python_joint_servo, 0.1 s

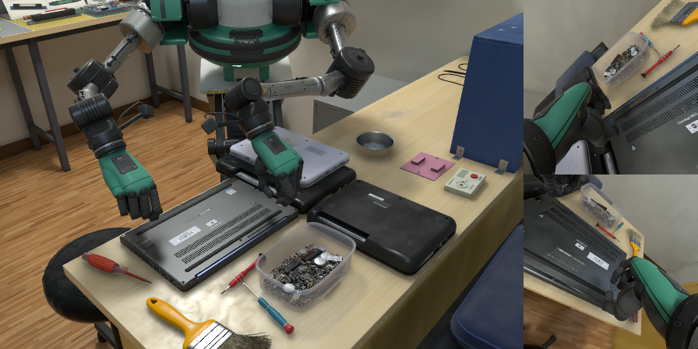R joints 63 38 -38 76 67 -68 -22, 660 -228 50, 0 1 -100, 77 64 1, 7, tips 18 31 107, 18 63 108, 6 43 74, -10 41 66, -21 40 59. L joints 79 8 -68 72 24 -101 89, 637 29 52, -1 0 -100, -78 -63 0, 6, tips 17 -32 107, 18 -62 108, 6 -43 74, -10 -40 66, -21 -39 59. Torso joints 164. Base. Camera 1418 -45 584, -86 5 -51, 7 100 -2
right.servo_j([1.103, 0.671, -0.657, 1.323, 1.174, -1.190, -0.382])
right.gripper.move(0.007)
right.move_thumb(0.018, 0.031, 0.107)
right.move_index(0.018, 0.063, 0.108)
right.move_middle(0.006, 0.043, 0.074)
right.move_ring(-0.010, 0.041, 0.066)
right.move_little(-0.021, 0.040, 0.059)
left.servo_j([1.375, 0.138, -1.181, 1.253, 0.411, -1.755, 1.556])
left.gripper.move(0.006)
left.move_thumb(0.017, -0.032, 0.107)
left.move_index(0.018, -0.062, 0.108)
left.move_middle(0.006, -0.043, 0.074)
left.move_ring(-0.010, -0.040, 0.066)
left.move_little(-0.021, -0.039, 0.059)
torso.move(0.164)
base.move(0.000, 0.000, 0.000)

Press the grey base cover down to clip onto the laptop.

right.servo_j([1.072, 0.661, -0.661, 1.301, 1.167, -1.150, -0.406])
right.move_thumb(0.018, 0.030, 0.106)
right.move_index(0.019, 0.064, 0.107)
right.move_middle(0.006, 0.044, 0.074)
right.move_little(-0.021, 0.040, 0.058)
left.servo_j([1.345, 0.130, -1.195, 1.226, 0.390, -1.714, 1.569])
left.move_index(0.019, -0.062, 0.108)
left.move_middle(0.006, -0.043, 0.075)
left.move_little(-0.021, -0.039, 0.060)
